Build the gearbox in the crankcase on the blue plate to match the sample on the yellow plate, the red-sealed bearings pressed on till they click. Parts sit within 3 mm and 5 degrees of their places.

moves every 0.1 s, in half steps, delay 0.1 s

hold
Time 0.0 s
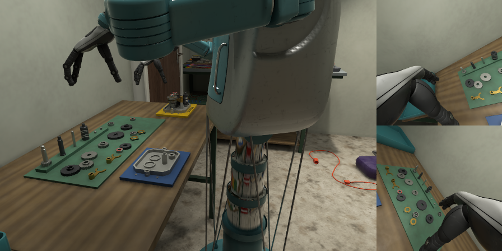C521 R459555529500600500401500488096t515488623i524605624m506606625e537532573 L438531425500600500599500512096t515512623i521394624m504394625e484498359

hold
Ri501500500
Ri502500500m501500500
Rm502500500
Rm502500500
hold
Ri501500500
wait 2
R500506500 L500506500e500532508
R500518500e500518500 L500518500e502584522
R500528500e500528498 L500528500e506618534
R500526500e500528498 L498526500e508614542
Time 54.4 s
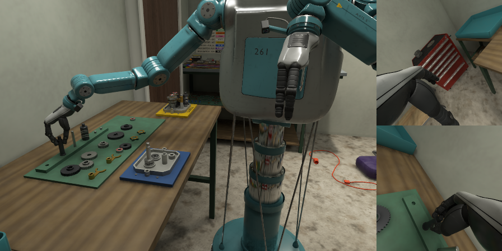C521 R381596467499600500401499487011t515532625i525558626m507559626e466542511 L550536380500600500539500592096t515512623i521394624m504394625e623523393

Rt501509497i499495498m499497498
Rt501513497i499495499m499497498
hold
R500490500t501510497i498494498m500496498
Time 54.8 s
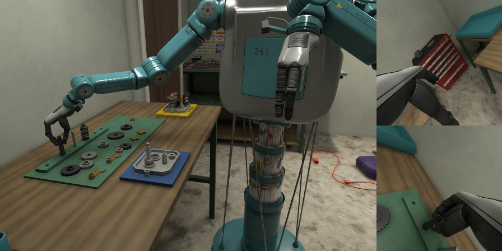C521 R381596467499600500401499487009t515535625i525558626m506559625e466542511 L550536380500600500539500592096t515512623i521394624m504394625e623523393

R500470500
R516460498m500495498e500498526
R544464496
R574478496
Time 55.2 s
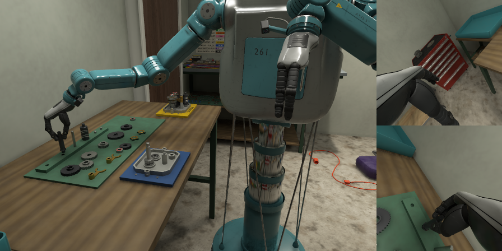C521 R385590467499600500401499487009t515534624i524558626m506558625e467542516 L550536380500600500539500592096t515512623i521394624m504394625e623523393

R596490494
R610498492
R614502492
R612502492
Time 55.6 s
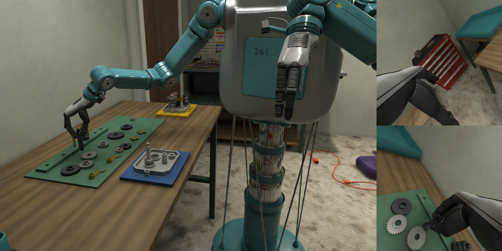C521 R406588466498600500401498487009t515534624i524558626m506558625e478550525 L550536380500600500539500592096t515512623i521394624m504394625e623523393

R612500492
R614500492
R614502492
R612502492e554518518
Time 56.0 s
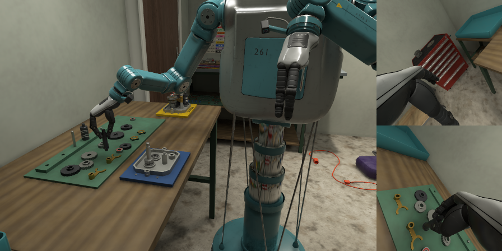C521 R429588464498600500401498487009t515534624i524558626m506558625e490556530 L550536380500600500539500592096t515512623i521394624m504394625e623523393

R606502492e550514516
R592500494e544514512
R574500494e536512506
R548500496
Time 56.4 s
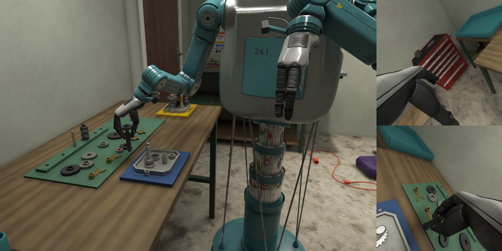C521 R448588463499600500401498487009t515534624i524558626m506558625e500558533 L550536380500600500539500592096t515512623i521394624m504394625e623523393

R522500498
hold
hold
R520500494
